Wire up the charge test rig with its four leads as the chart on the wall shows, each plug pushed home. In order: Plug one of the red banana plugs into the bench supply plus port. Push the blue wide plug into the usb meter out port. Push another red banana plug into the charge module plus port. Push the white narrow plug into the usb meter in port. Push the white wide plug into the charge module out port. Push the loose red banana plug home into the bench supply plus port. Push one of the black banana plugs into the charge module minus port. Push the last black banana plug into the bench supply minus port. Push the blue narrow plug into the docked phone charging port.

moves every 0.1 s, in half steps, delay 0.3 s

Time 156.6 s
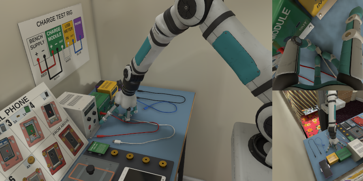C530 R478662470470594516581534452028t500478633i608465633m513517633r487517632l391465632e549528404

Rr500501500
Rm501502501
Rr501501501
hold
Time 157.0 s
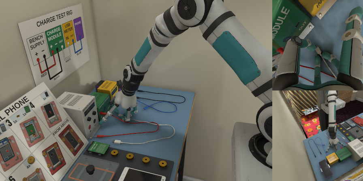C530 R478662470471594516581533453027t500478633i608465633m513517632r487517632l391465632e549529404

R504510498t500504500i505499496m498498501r502498501
R504512498t500505500m497497501r503497501
Rt500505500r503496500
Rt500505500i502499498m496497500r504496500
Rt500505500m496497500r504496500
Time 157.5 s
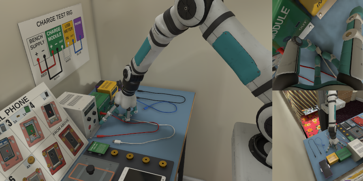C530 R478662470471594516582533453025t500480633i610464632m513516632r487517633l391465632e549529404

Rt500505500m497497500r504496500
Rt500505500m497497500r504496500
Rt500505500m499501500r501500500
Rt500505500
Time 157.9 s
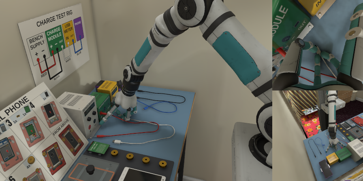C530 R478663470471594516582533452014t500486633i613463629m510513632r491512633l391465632e549529404

R500510500500500503500t500505500
R501510498t500500499m499500500r501499499
Rt500502497i498501501m497497497r503495496l498499498
Rt500505495i495502504m495494495r505493494l501500501
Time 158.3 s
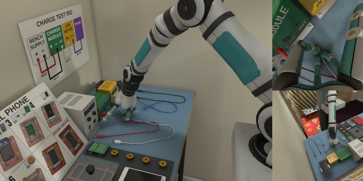C530 R478663470471594517582533453010t500492632i613463629m510513633r491511633l391465632e549529404

Rt500507494i494502505m494493494r506492493l504501503
Ri494502505l506502505
Rt500503498i494502505m494495496l506502505
R501510498i494502505l506502505
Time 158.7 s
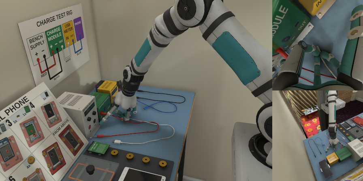C530 R478663470471594517581533452004t500496628i609465632m510511631r492508632l392465633e549529404

Ri494502504r507495495l504501503
Ri494502504
Ri493502504
Ri493502504
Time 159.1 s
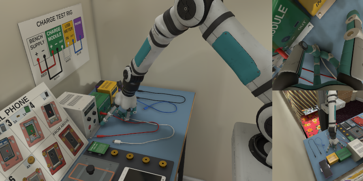C530 R478663470471594517581533452002t500497628i603467637m510509631r491507631l398467639e548529404

Ri493502504
Ri494502503
Ri495502502l501500500
hold
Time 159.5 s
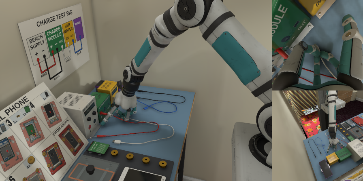C530 R478663470471594517581533452002t500497628i595469642m510509631r491507632l400467640e548529404

hold
Rl504501502
Rl506502503
Rl506502503
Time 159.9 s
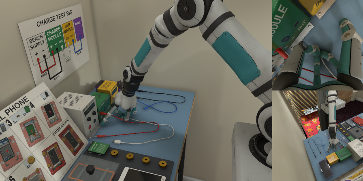C530 R478663470471594517581533452002t500497628i589471645m510509631r491507632l401468640e548529404

Rl505502503
Rl505502502
R501508498500500503500
R503504500502502504500
R504498498
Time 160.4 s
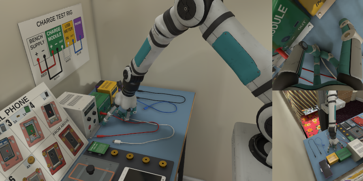C530 R478663470471594517581533452002t500497628i589471645m510509631r491507632l407470643e548529404

R502492497t500504498
R504482498
R504472498m494495495
R504462498r507494494
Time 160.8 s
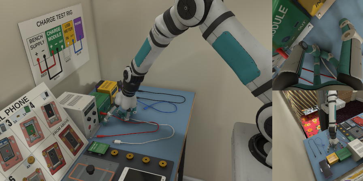C530 R478663470471594518581534452002t500497628i589471645m510509631r491507632l411471645e549528404

R504456498
R503450500t500504497
R504450498r508494494
R504462498
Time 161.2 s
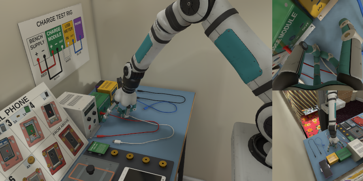C530 R478657470470594518581535452002t500497628i589471645m509509632r491507632l411471645e551525401

R503482500
R503498500
Rm493495494
hold
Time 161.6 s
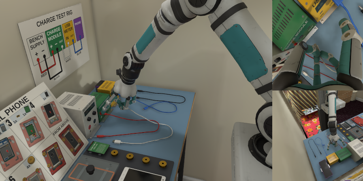C530 R478647470470594518580535452002t500497629i589471645m509509632r491507632l411471645e554520398

hold
Ri496501501l504501501
Ri491503504l509503504
Ri491503503l509503503
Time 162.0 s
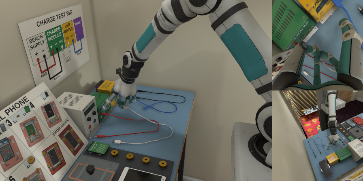C530 R478647470470594518580535452002t500497629i589471645m509509632r491507632l411471645e554520398

Ri491503503l509503503
Ri491503503l509503503
Ri491503502l509503502
Ri491503502l509503502
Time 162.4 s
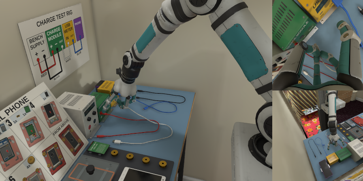C530 R478647470470594518580535452002t500497629i582474647m509509632r491507632l418473647e554520398

Ri491503502m494495494l509503502
Ri491503502l509503502
Ri491503501l509503501
Ri491503501l509503501
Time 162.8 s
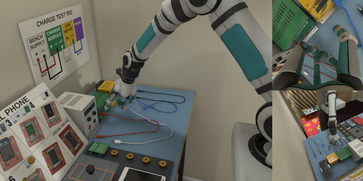C530 R478647470470594518580535452002t500497629i572477650m509509632r491507632l428477650e554520398

Ri491503501l509503501
Rt500504497i491503500l509503500
Ri491503500l509503500
Ri491503500l509503500
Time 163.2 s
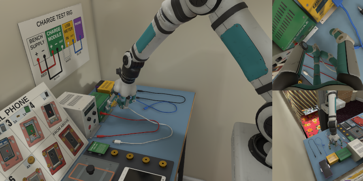C530 R478647470470594518580535452002t500498629i561480652m509509632r491507632l439480652e554520398

Ri491503499l509503499
Ri491503499l509503499
Ri491503499l509503499
Ri491503499l508503499
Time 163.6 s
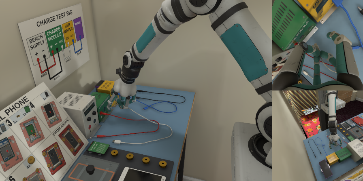C530 R478647470470594518580535452002t500497629i551484652m509509632r491507633l449483652e554520398

Ri492502499l508503499
Ri492502499l507502499
Ri493502499l507502499
Ri493502499l507502499
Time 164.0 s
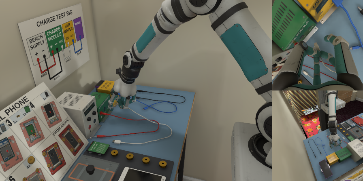C530 R478647470470594518580535452000t500499628i541487651m509509632r491506632l459487651e554520398

Ri493502499l506502499
Ri493502499l506502499
Ri494502499l506502499
Ri493502498l506502499
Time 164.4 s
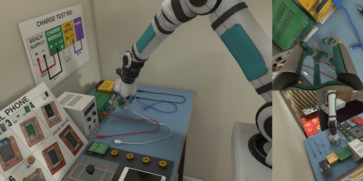C530 R478647470470594518580535452000t500499628i532489650m509509632r491506632l467489650e554520398

Ri493502498l506502499
Ri494502498l506502498
Ri495502499l506502498
Rl505502499
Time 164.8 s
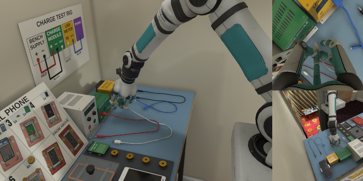C530 R478647470470594518580535452000t500499628i525492649m509509632r491506632l474492649e554520398

Rl503501499
hold
hold
hold
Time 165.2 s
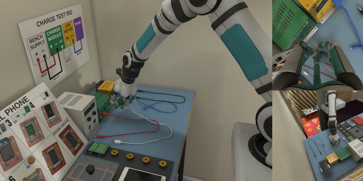C530 R478647470470594518580535452000t500499628i518494647m509509632r491506632l481494647e554520398

hold
hold
hold
hold
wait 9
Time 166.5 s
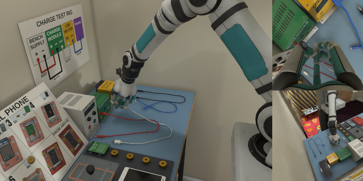C530 R478647470470594518580535452000t500499628i517494647m509509632r491506632l482494646e554520398

hold
hold
hold
hold
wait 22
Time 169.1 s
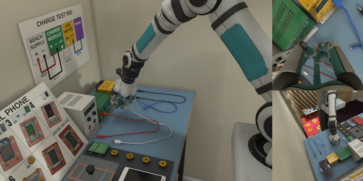C530 R478647470470594518580535452000t500499628i517494647m509509632r491506632l482494646e554520398

hold
hold
hold
hold
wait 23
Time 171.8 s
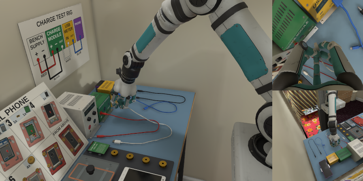C530 R478647470470594518580535452000t500499628i517494647m508509632r491506632l482494646e554520398

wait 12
R506504509500496503500
R508508523499492504500
R511512536497482508500
R512514544496474512500
R511516548500472517500
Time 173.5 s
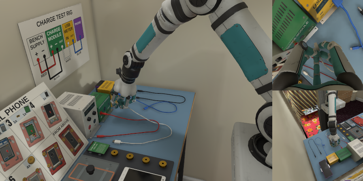C530 R478647471469594518581535453000t500499628i517494647m508509632r491506632l482494646e554520398

R511518548502470521500
R508518543506470522500
R504518538511474523500
R499516529512478521500
